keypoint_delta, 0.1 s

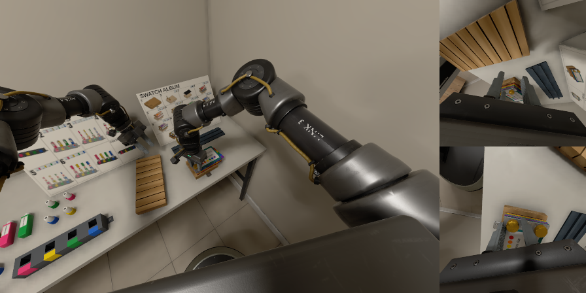R -112 580 386, 0 100 0, -87 0 49, 34. L -336 525 452, 43 90 -10, 24 0 97, 36. Base. Head -12 49. Camera 1450, 0 75 66, 100 0 0

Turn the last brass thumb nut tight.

R500500499499500515500500486 L500500500
